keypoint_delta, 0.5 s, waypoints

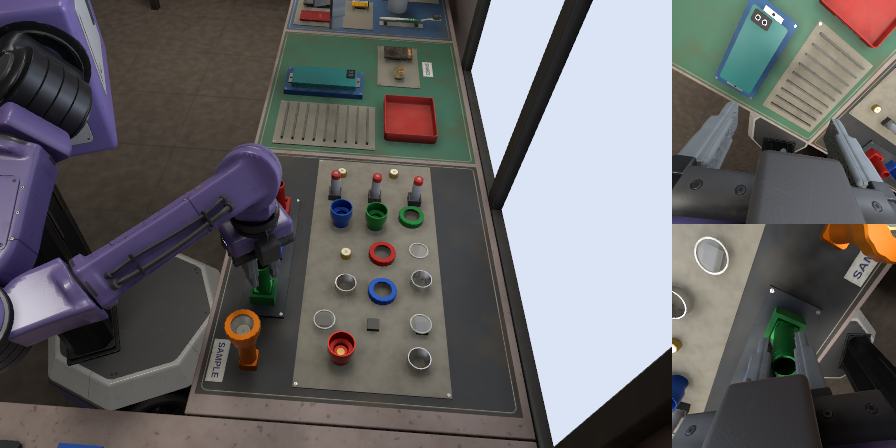R -89 652 462, 1 100 0, -84 1 -54, 24. L 5 492 1020, 0 100 0, 35 0 -94, 94. Base. Camera 722, 3 75 66, 100 -4 0

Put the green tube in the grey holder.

R500508500494499495507499504 L500500500 B501500500
